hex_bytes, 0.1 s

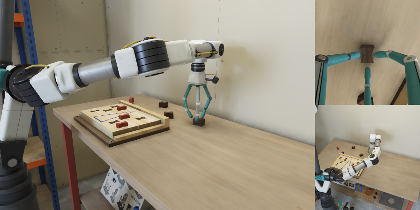R 168 327 1006, 0 100 -1, -92 -1 -39, 39, tips 0 -26 199, 22 13 199, -22 13 199. Base. Camera 1215, -1 26 97, 100 2 0

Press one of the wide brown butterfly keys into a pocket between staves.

7FD80180C800800800D0780080F8007F37F98008157F1800800800800
